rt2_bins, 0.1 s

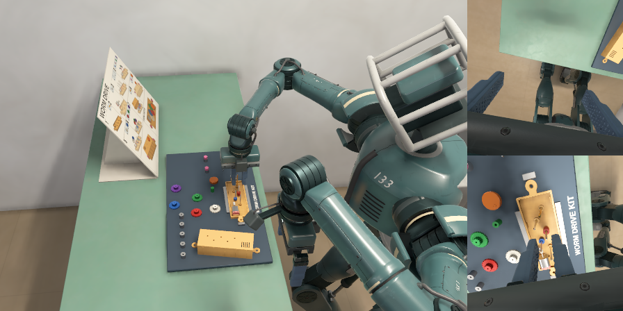R 395 -249 83, 0 0 -100, -100 -1 0, 20. L 359 208 327, 0 0 -100, 0 -100 0, 110. Base. Camera 544 720 1047, -10 -74 -66, -99 11 2

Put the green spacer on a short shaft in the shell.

0 137 125 131 128 128 128 197 128 128 128 128 128 128 0 128 128 128
